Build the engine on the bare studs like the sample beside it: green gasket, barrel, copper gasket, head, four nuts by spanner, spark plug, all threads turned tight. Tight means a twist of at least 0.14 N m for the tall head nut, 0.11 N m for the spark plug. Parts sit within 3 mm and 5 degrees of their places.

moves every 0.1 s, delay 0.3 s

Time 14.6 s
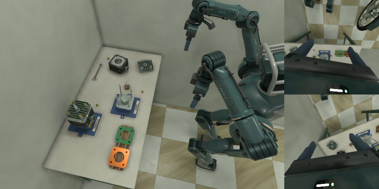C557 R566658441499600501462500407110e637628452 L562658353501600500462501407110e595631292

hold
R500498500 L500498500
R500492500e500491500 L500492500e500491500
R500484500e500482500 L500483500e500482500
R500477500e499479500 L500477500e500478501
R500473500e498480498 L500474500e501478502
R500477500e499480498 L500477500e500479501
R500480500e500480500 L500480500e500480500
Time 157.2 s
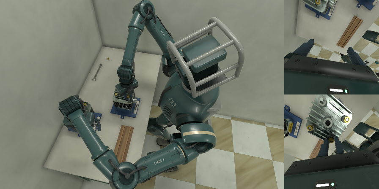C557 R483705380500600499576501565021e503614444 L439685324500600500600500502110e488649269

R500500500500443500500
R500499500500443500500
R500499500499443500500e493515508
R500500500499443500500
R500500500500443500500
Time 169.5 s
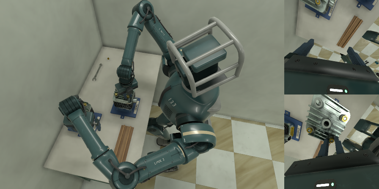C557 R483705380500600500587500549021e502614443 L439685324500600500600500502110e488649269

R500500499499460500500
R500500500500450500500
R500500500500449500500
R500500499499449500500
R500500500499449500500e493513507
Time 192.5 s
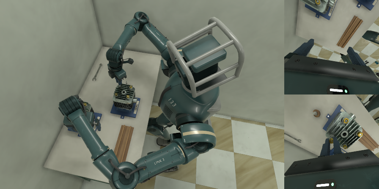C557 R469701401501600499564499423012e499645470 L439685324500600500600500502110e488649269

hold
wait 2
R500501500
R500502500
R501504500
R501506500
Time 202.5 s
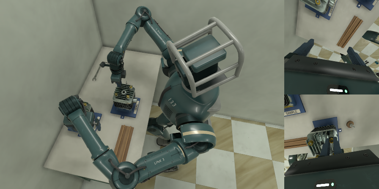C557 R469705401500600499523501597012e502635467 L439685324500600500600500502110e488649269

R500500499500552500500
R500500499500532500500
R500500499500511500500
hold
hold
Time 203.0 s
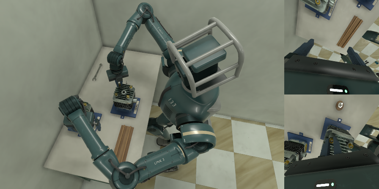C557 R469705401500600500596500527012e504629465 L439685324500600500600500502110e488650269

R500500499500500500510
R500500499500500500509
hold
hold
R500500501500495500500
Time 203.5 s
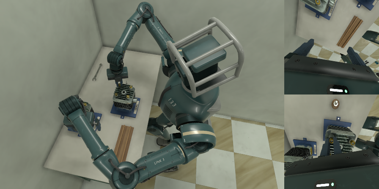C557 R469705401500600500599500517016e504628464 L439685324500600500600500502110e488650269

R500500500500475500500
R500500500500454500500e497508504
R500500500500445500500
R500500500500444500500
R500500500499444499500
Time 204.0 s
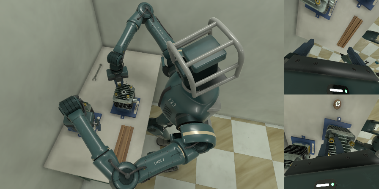C557 R469705401500600500594500533021e503629465 L439685324500600500600500502110e488650269

R500500501499443499500e497509504
R500500501500443500500
R500500500500444501500
R500501500499443500500
R500501500499443500500e498508502
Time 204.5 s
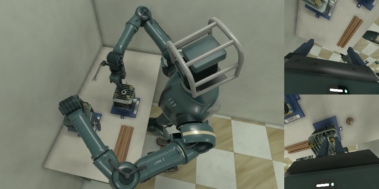C557 R469705401501600499516500599021e501635467 L439685324500600500600500502110e488649269

R500500500500443500500
R500499500500442500500
R500500500499444500500e498508502
R500500500499444500500
R500500500500443500500
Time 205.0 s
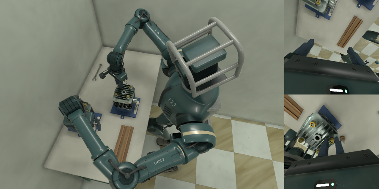C557 R469705401500600500420500560021e500640469 L439685324500600500600500502110e488649269

R500500500500443500500e498506501
R500500500500443500500
R500500500500443500500
R500501500500443499500e498506501
R500501500500443499500
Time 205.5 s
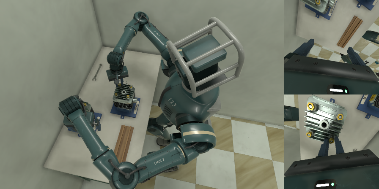C557 R469705401500600500410500457021e499645470 L439685324500600500600500502110e488649269

R500500500499443500500
R500500501499443500500e500505502
R500500500500443500500
R500500499500447500488
R500500500500467500500
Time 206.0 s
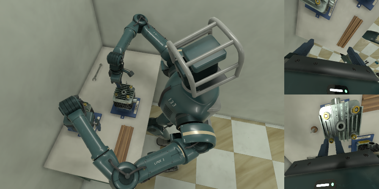C557 R469705401500600500496500400021e498649471 L439685324500600500600500502110e488649269

R500500501500489500500
hold
R500500500500504500500
R500500500500524500496e501494498
R500500500500546500500
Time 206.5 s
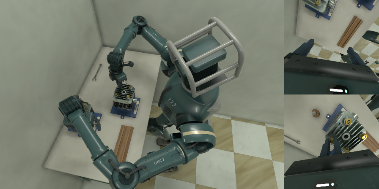C557 R469705401500600500564500423012e497651471 L439685324500600500600500502110e488649269

R500500500500555500500
R500500500500557500500e501494498
R500500500501557500500
R500500500501557500500e501493498
R500500500500557500500
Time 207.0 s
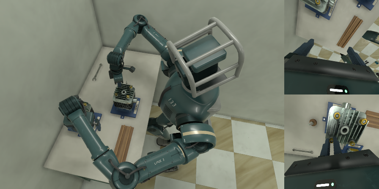C557 R469705401500600499512499401012e498649471 L439685324500600500600500502110e488649269

R500500500500557500500e503491499
R500500499501557500500
R500500499501557500500
R500500499500557500500
R500500499500557500500e503491498
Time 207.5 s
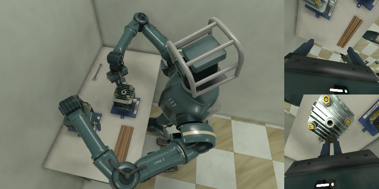C557 R469705401500600499417500444012e499645470 L439685324500600500600500502110e488649269

R500500499500557500500
R500500499501557500500
R500500499501557500500e502491497
R500500499500557501500
R500500499500557501500
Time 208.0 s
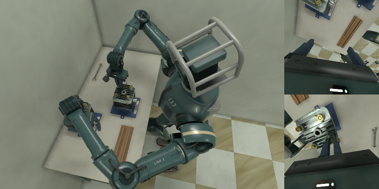C557 R469705401501600499412501547012e500641469 L439685324500600500600500502110e488650269

R500500499500556500500e503489496
R500500499501556500500
R500500499501557500500
R500500499500557500500e503489495
R500500499500556500500
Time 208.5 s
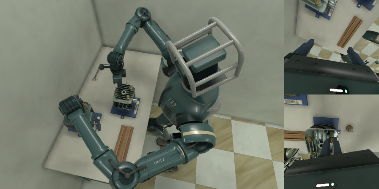C557 R469705401500600499501501600012e501636468 L439685324500600500600500502110e488649269

R500499499500556500500
R500499499500553500500
R500499499500533500500e503491495
R500499499500511500500
R500499499500502500500
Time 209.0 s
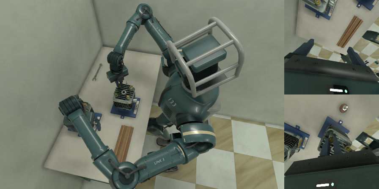C557 R469706401500600500589500546012e503630465 L439685324500600500600500502110e488649269

hold
hold
R500499499500499500510
R500499499500499500509
hold
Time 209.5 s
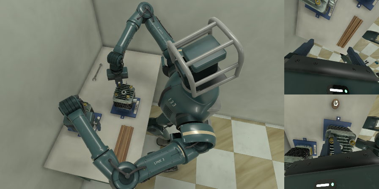C557 R469706401500600500599500517012e504628464 L439685324500600500600500502110e488649269

hold
R500501501500496500500
R500501501500478500500
R500500500500459500500
R500500500500451500500
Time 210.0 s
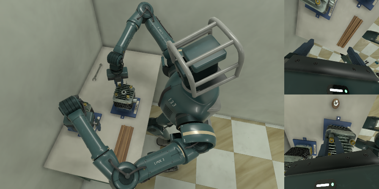C557 R469705401500600499598500518021e504628464 L439685324500600500600500502110e488649269

R500500500500449500500e497509504
R500500500500449500500
R500500500500449500500
R500500500499449500500
R500500500499449500500e498507503
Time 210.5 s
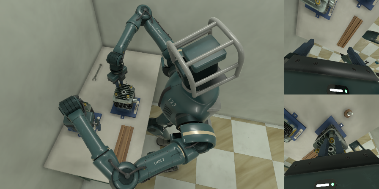C557 R469705401500600500555500584021e502633466 L439685324500600500600500502110e488649269

R500500500500449500500
R500500500500448500500
R500500500500449500500
R500500501500449500500e499506502
R500500500500449500500
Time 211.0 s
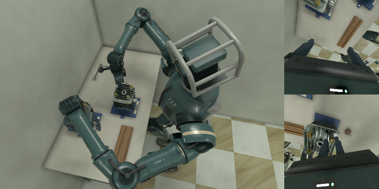C557 R469705401500600500461500592021e500638468 L439685324500600500600500502110e488649269

R500500500499449499500
R500500500499449499500e498507502
R500500500500453500488
R500500500500470500500
R500501500500490500500
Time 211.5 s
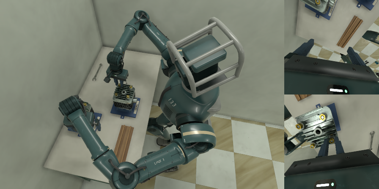C557 R469705401501600499402501519021e499642470 L439685324500600500600500502110e488649269

hold
R500500500500504500500
R500501500500522500496
R500501500500542500500e502493498
R500501500500550500500
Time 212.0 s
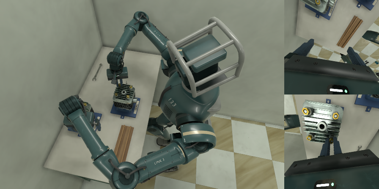C557 R469705401500600500401500484012e499644470 L439685324500600500600500502110e488649269

R500501500501551500500
R500501500501552500500e502492497
R500500500500552500500
R500500500500551500500
R501500500501552500500e502490497
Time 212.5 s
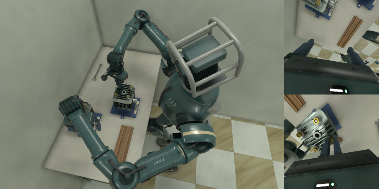C557 R469705401500600500421500561012e499641469 L439685324500600500600500502110e488649269

R501500500501552500500
R501500499500551500500
R501500499500551500500e503490496
R501500499500551500500
R501500499500551500500
